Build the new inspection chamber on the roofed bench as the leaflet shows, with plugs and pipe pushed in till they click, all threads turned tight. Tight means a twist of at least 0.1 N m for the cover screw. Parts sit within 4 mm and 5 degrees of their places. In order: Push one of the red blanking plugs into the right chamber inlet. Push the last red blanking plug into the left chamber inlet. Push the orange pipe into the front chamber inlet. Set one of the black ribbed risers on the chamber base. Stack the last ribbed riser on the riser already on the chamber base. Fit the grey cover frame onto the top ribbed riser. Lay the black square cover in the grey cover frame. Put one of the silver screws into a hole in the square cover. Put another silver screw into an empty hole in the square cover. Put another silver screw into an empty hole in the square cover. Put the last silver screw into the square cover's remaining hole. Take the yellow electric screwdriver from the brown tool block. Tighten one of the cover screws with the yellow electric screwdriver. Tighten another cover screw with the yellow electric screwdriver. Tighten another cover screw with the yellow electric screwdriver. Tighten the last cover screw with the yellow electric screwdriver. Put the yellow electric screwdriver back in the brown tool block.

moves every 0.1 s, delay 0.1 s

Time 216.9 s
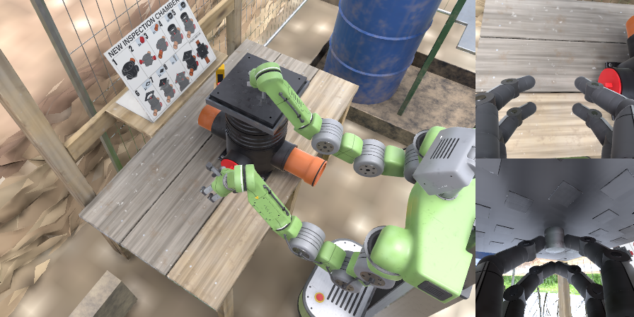C556 R521752501494571570400498494016t518484645i518516645m482504646r482496645e578759440 L479792412457582538557492582045t519530647i518469646m482469647r482531647e557791358

R502507499i502451462
R502507499i502451462
R502504499i502451462
Ri502451462
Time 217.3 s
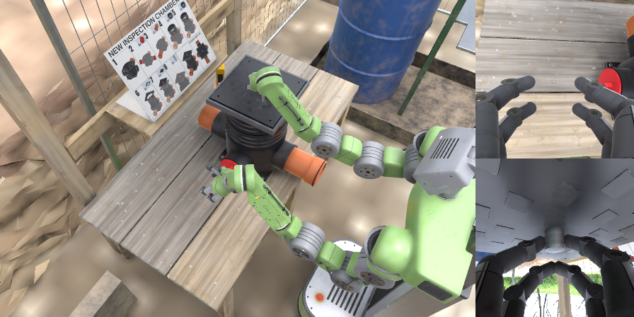C556 R521756501494571570400498494016t518484645i518516645m482504646r482496645e579764439 L479792412457582538557492582045t519530647i518469646m482469647r482531647e557791358

Ri502451462
Ri502451462
Ri502451462
Ri502451462
R501498498i502451462
Ri502451462
Ri502451462
Ri502451462
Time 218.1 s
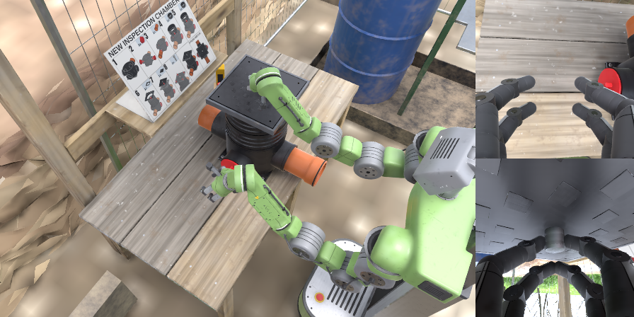C556 R521756501494571570400498494016t518484645i518516645m482504646r482496645e579764439 L479792412457582538557492582045t519530647i518469646m482469647r482531647e557791358

Ri502451462
Ri502451462
R501499500t500519491i501471485m500471481r500529481
Rt501500500i500499500m500499500r500501500
Rt500499500i500501500m500501500r500499500
Rt500499500i500501500m500501500r500499500
Rt500499499i500501499m500501499r500499499
Rt500498499i500501499m500501499r500499499
R502500499t500490500i500509500m500512500r500488500
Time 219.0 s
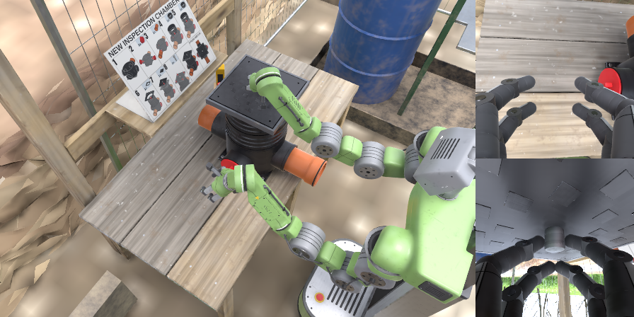C556 R521756501494571570400498494022t518481645i518519646m482507646r482493646e579764439 L479792412457582538557492582045t519530647i518469646m482469647r482531647e557791358

Rt500485502i500514501m500522501r500478501
Rt500489502i500511501
Rt500496501i500505501m500513500
Rt500501500i500500501
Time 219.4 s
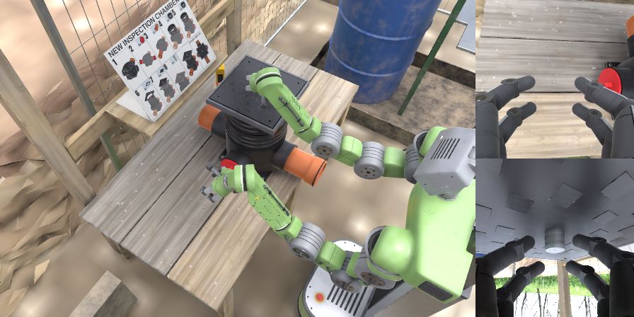C556 R521756501494571570400498494046t518468646i518530646m482525647r482476647e579764439 L479792412457582538557492582045t519530647i518469646m482469647r482531647e557791358

Rt500503500i500499500
R501495499
R502489498
R502482496r500499500
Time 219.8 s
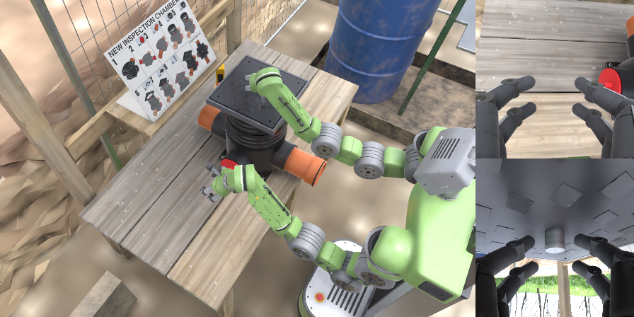C556 R521756501494571570400498494044t518470647i518530647m482530646r482471647e579764439 L479792412457582538557492582045t519530647i518469646m482469647r482531647e557791358

R503477494
R503478494
R502482496
R502489498
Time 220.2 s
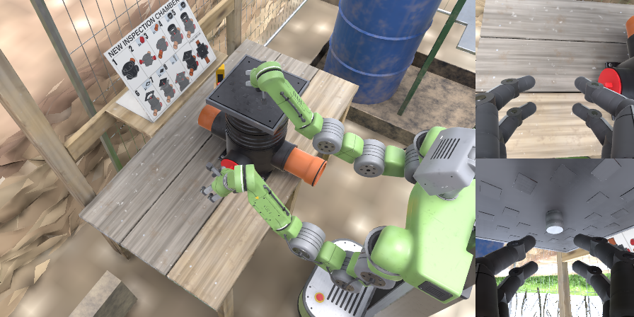C556 R521748499494571570400498494044t518471647i518530646m482530646r482470647e579756438 L479792412457582538557492582045t519530647i518469646m482469647r482531647e557791358

R502494499
hold
hold
hold
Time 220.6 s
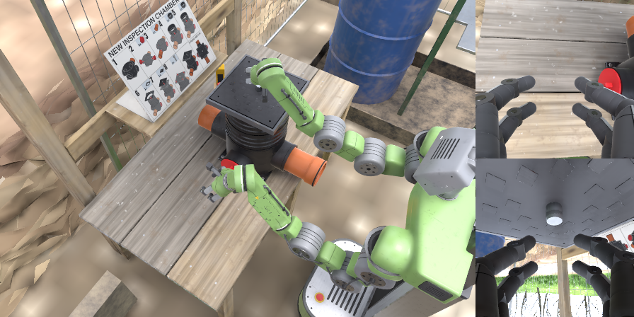C556 R521745498494571570400498494044t518471647i518530646m482530646r482470647e579753438 L479792412457582538557492582045t519530647i518469646m482469647r482531647e557791358

R507497508501499502500t500506500i500495500m500495500r500506500 L498499491
R514494518502497503500t500511500i500489500m500489500r500512500 L494499481499499501500
R522490528503495505500t500505499i500493499m500493499r500508498 L490499471497498501500
R526488535503494506500t500518494i500474491m500474491r500527490e508518526 L488499464496497502500
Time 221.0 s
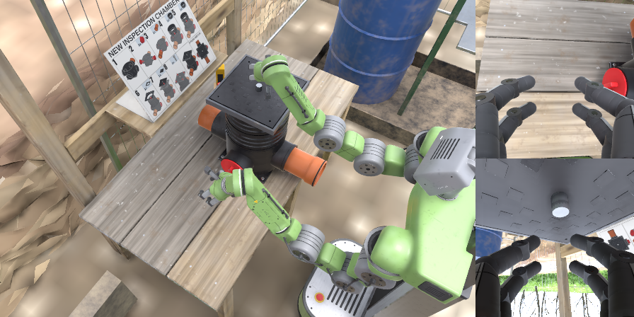C556 R524743503490570571401495491030t518478647i518524646m482523647r482477647e580756440 L477792407456582537556493583045t519530647i518469646m482469647r482531647e557791357

R530486541504494507500t500503500i500498500m500498500r500503500 L485498458496497502500
R532486544505493507500t500505499i500493498m500493498r500507498 L483498454496497503500
R533484545505493508500t500515493i500479490m500479490r500520490 L482497451496497503500
R534485544504493508500t500496501i500504502m500505502r500494502 L483499451496496503500
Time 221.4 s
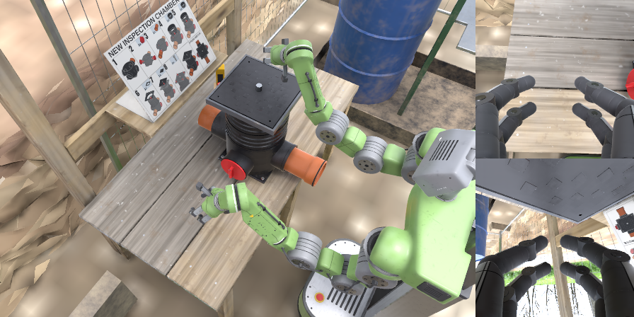C556 R536738520476564574403486481011t518486645i518513644m482513644r482489644e585762452 L470792389452582530553499585045t519530647i518469646m482469647r482531647e554791351

R534488545505493509500i500510505 L483498452495496503500
R533494545505492509500m500512505 L483498453495496502500
R532506544506491510500t500496502 L484498458496497502500
R529519541506490511500 L487499464497497502500
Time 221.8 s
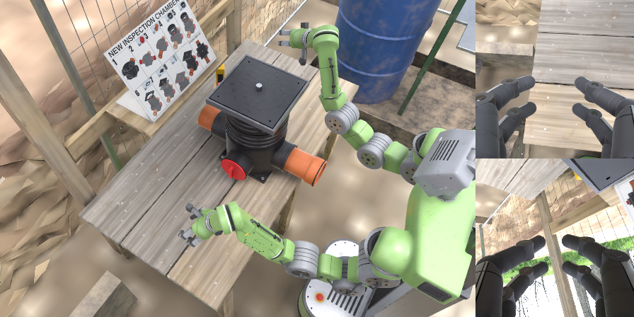C556 R549733539461555574408476469020t518482646i518517646m482517646r482483646e597767467 L462791369448582523548506587045t519530647i518469646m482469647r482531647e552791343

R524535533507489511500 L491499473497498502500
R519544524506490510500 L494499482
R512546514505492509500 L497499490499499501500
R507541507504494507500
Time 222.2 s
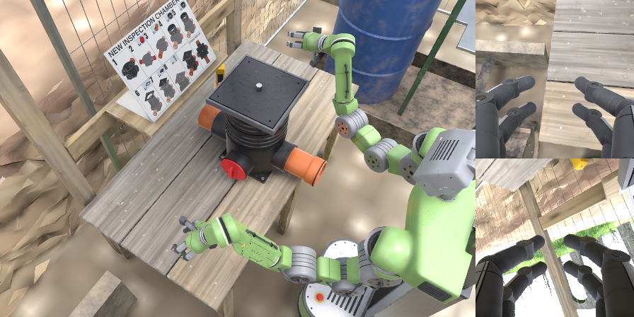C556 R558748552443541571418466454021t518481647i518518647m482518647r482482646e612787477 L458791358446582519546510588045t519530647i518469646m482469647r482531647e550790339

R504532503503496505500
R503522501502497503500
R501511500
R500504499
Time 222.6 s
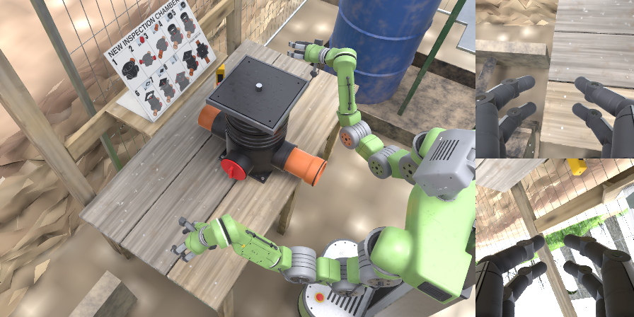C556 R559760553437534569423463448021t518481647i518518647m482518647r482482646e619803475 L458791358446582519546510588045t519530647i518469646m482469647r482531647e549790339

hold
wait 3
L501499500
R500499500 L501499501
hold
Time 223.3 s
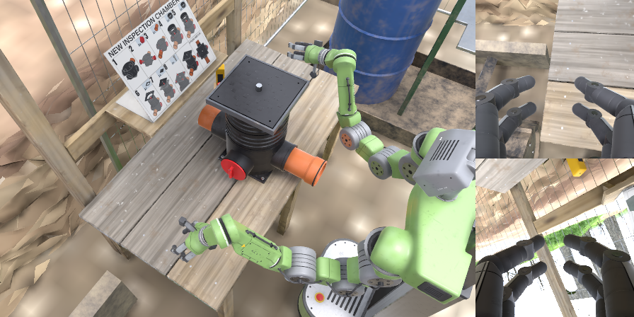C556 R558761553437535569423463448021t518481647i518518647m482518647r482482646e620804475 L458791358446582519546510588045t519530647i518469646m482469647r482531647e550790339

R500499499
hold
hold
B501498500
B504490500
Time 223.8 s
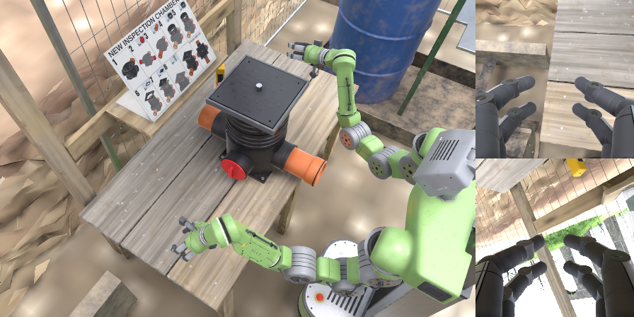C556 R558761553437535569423463448021t518481647i518518647m482518647r482482646e619804475 L458791358446582519546510588045t519530647i518469646m482469647r482531647e549790339

B508480500
B512468500
B516459500
B519450501
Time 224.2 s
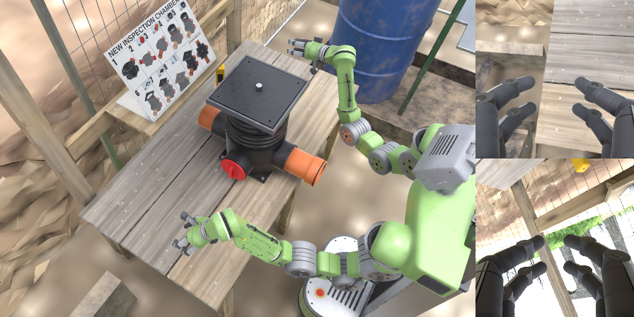C556 R559760560437535569423464448021t518481647i518518647m482518647r482482646e621804482 L459791365446582519546510588045t519530647i518469646m482469647r482531647e551790347

B521444501
B523439501
B524437501
B525436501
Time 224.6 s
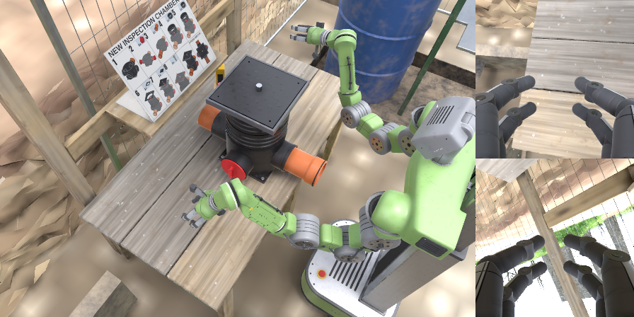C556 R564761584437535569423463448021t518481647i518518647m482518647r482482646e626804506 L465791389446582519546510588045t519530647i518469646m482469647r482531647e556790370

B524437500
B523440500
B521445501
B519452501
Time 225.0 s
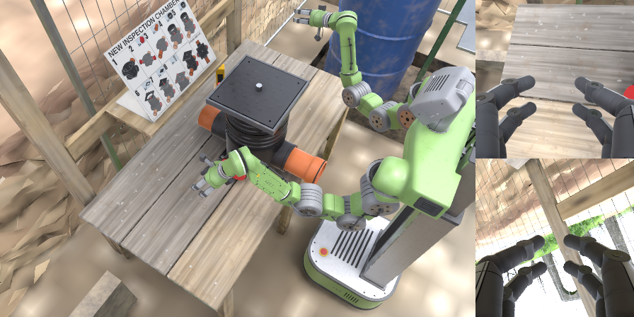C556 R570761612436535569423463448021t518481647i518518647m482518647r482482646e631804533 L471791417446582518545510589045t519530647i518469646m482469647r482531647e562790397

B515460500
B511470500
B507480500
B504491500
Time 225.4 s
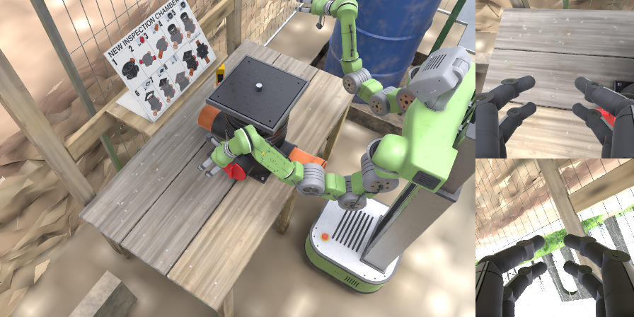C556 R574761630436535569423463448021t518481647i518518647m482518647r482482646e635804552 L475791435446582518545511589045t519530647i518469646m482469647r482531647e566790415

hold
hold
hold
hold
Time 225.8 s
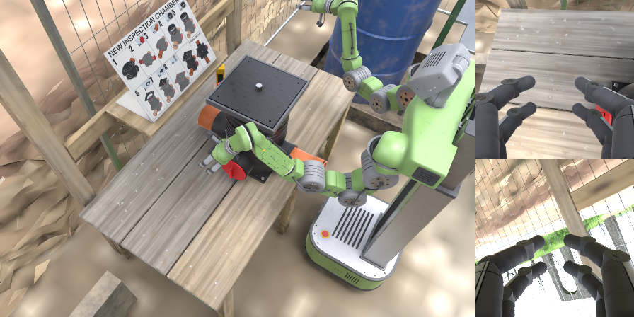C556 R574761632436535569423463447021t518481647i518518647m482518647r482482646e635804554 L475791437446582518545510589045t519530647i518469646m482469647r482531647e566790418

hold
hold
hold
hold
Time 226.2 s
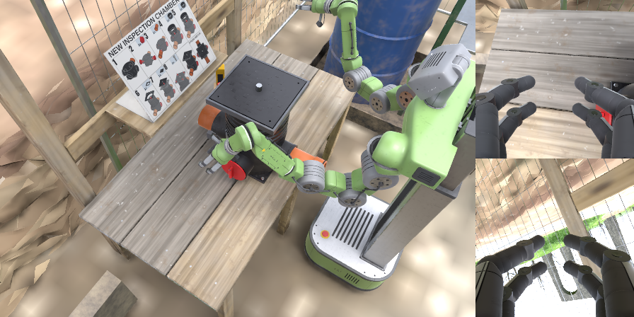C556 R574761632436535569423463448021t518481647i518518647m482518647r482482646e636804554 L475791437446582518545510589045t519530647i518469646m482469647r482531647e566790418

R497507495500497498500
R493516491501494496500
R488526486501490494500
R485532483501487493500
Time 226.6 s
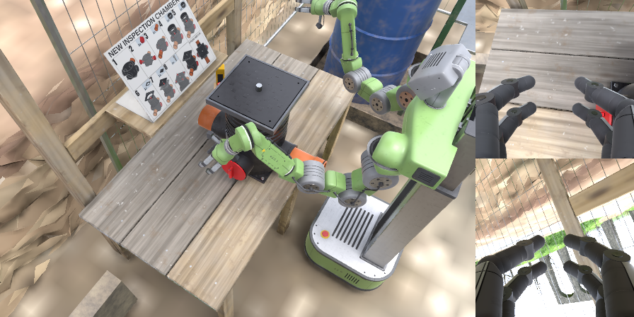C556 R572764630435536566424466444021t518481647i518518647m482518647r482482646e636806553 L475791437446582518545510589045t519530647i518469646m482469647r482531647e566790418

R482537480502485492500
R481539479502484491500
R481540479502483490500
R482539479501483490500
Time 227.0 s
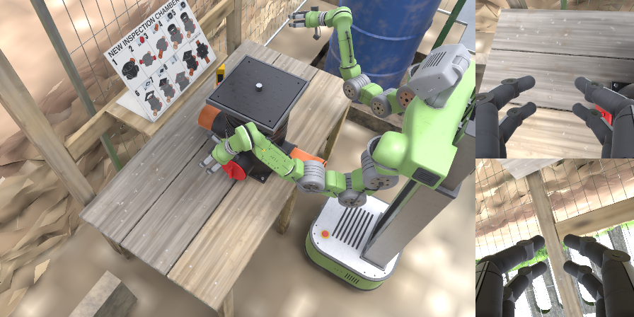C556 R565779622427543554434475429021t518481647i518518647m482518647r482482646e637813549 L475791437446582518545510589045t519530647i518469646m482469647r482531647e566790418

R482538479501483491500
R481538479502483491500
R481538480502484491500
R482537480502484490500
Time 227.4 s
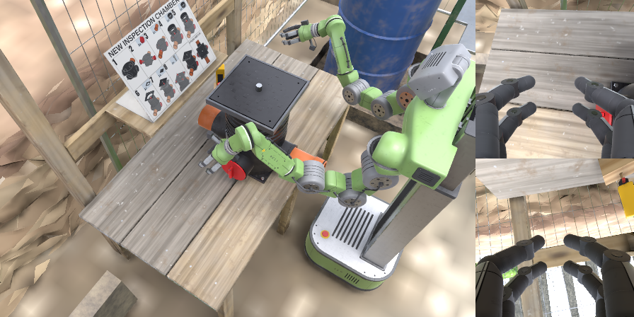C556 R556796613423552536450485414021t518481647i518518647m482518647r482482646e637817546 L475791437446582518545510589045t519530647i518469646m482469647r482531647e566790418

R482537480501483490500
R481536480502483491500
R481537480502483491500
R481538480502484490500
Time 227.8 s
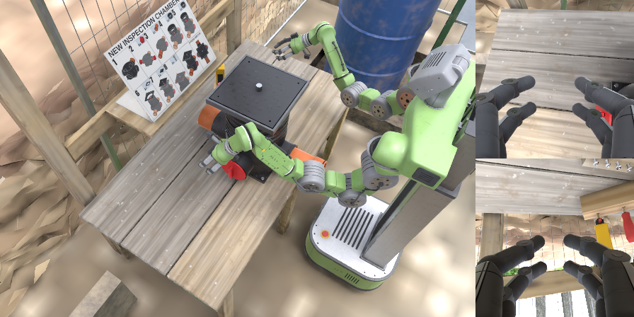C556 R548812605424562519470494405021t518481647i518518647m482518647r482482646e634819544 L475791437446582518545510589045t519530647i518469646m482469647r482531647e566790418

R481538480501484490500
R480538479502484491500
R480539479502484491500
R480539479502484491500
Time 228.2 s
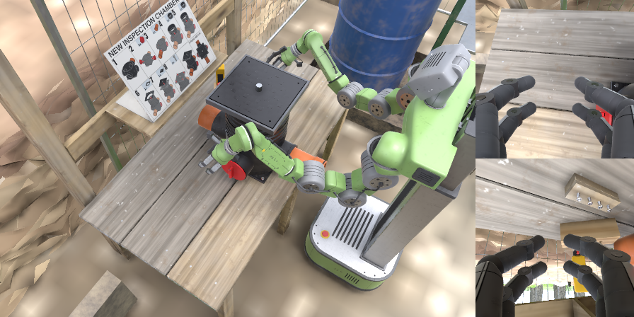C556 R540829596430572504493499400021t518481647i518518647m482518647r482482646e630818542 L475791437446582518545510589045t519530647i518469646m482469647r482531647e566790418

R482535480502485491500
R485530483501488493500
R489522487501491495500
R493516491501494496500
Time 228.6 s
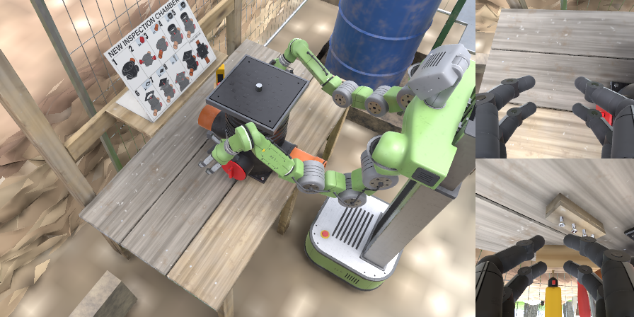C556 R532844588440580491514500401021t518481647i518518647m482518647r482482646e623815541 L475791437446582518545510589045t519530647i518469646m482469647r482531647e566790418

R497507495501497498500
R499502498
hold
hold
